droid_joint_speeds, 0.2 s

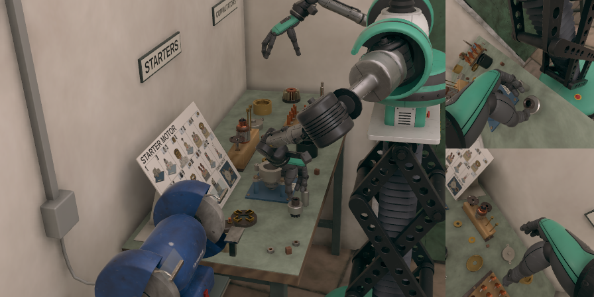R joints -3 64 22 118 78 -79 -6, 414 -366 323, 0 1 -100, 91 42 1, 96, tips 15 -12 123, 21 106 124, 4 106 125, -13 107 122, -28 104 102. L joints 73 71 -111 119 107 -45 -80, 255 176 83, 0 0 -100, 33 94 0, 36, tips 15 -21 124, 24 -72 126, 6 -72 125, -10 -40 66, -21 -39 60. Torso joints 393. Base. Camera -48 1652 956, 30 -85 -44, -95 -31 -5

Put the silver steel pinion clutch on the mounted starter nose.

[-0.01, -0.01, 0.00, 0.00, 0.00, 0.00, -0.01, 0.00, 0.000, 0.000, 0.000, 0.000, 0.000, 0.000, 0.000, 0.000, 0.000, 0.000, 0.000, 0.000, 0.000, 0.000, 0.000, -0.01, -0.17, -0.22, -0.20, 0.07, 0.20, -0.16, 0.63, 0.000, 0.000, 0.000, 0.000, 0.000, 0.000, 0.000, 0.000, 0.000, 0.000, 0.000, 0.000, 0.000, 0.000, 0.000, 0.002, 0.000, 0.000, 0.00]
